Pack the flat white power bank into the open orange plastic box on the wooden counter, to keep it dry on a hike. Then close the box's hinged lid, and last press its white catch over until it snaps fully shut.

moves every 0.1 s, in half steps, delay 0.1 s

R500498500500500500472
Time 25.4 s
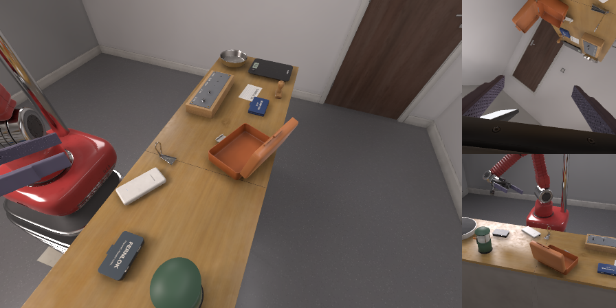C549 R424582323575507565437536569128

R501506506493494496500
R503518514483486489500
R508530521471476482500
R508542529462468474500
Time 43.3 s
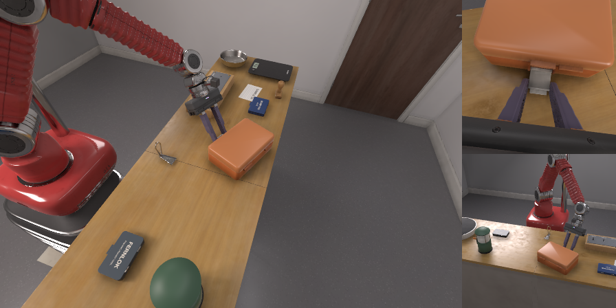C549 R498652400540585465434500425040

hold
R499494502506500506500
R499492502512500515500
R499490502518500521500
R499488502522500525500
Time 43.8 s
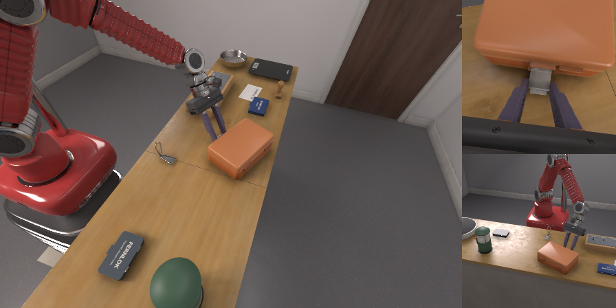C549 R498652400536588469434500425040

R499486502525498528500
R499486502525498528500
R499486502525500528500
R502486501525500528500
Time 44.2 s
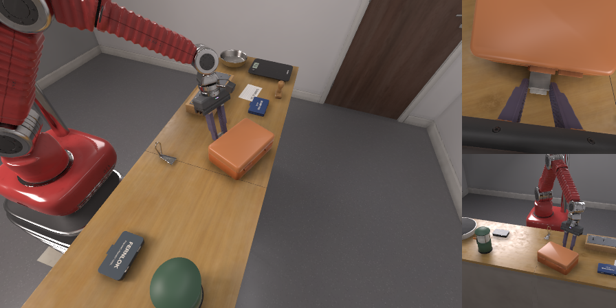C549 R498650401517597485435500424040

R503486499525500528500
R501486498523500527500
R501488498518500521500
R500490500513500513511
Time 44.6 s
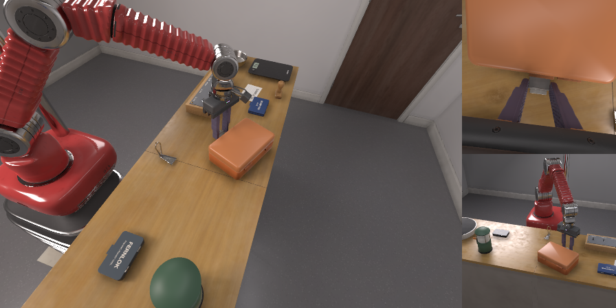C549 R498647401496600503434500424040

R500494500507500507500
hold
hold
hold
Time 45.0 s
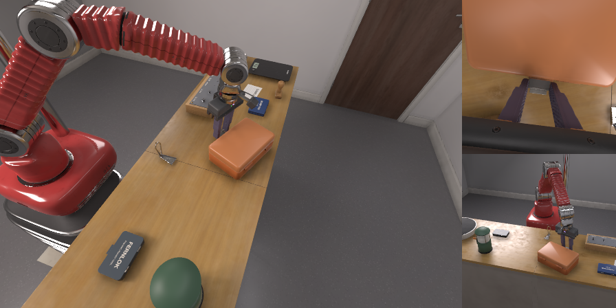C549 R498647401489599509434500424041

hold
hold
hold
R492500505494500494500
R486502510488500485500
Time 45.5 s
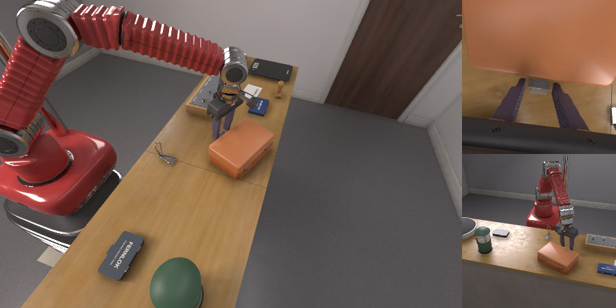C549 R498646401489599509434500425051

R481502519481500478500
R478502519478500475500
R475502517476500471500
R476502508476500471500
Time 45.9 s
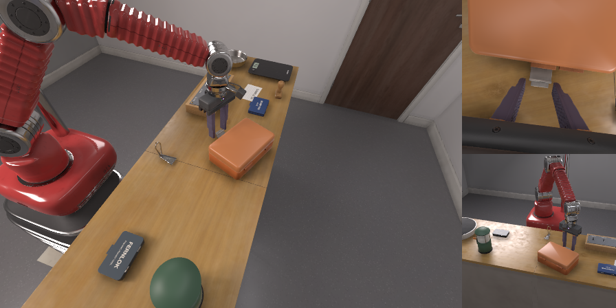C549 R495648404503600497435500424051

R479504496475500472500
R482504484475500472500
R483502478475500472500
R486498477478500475500
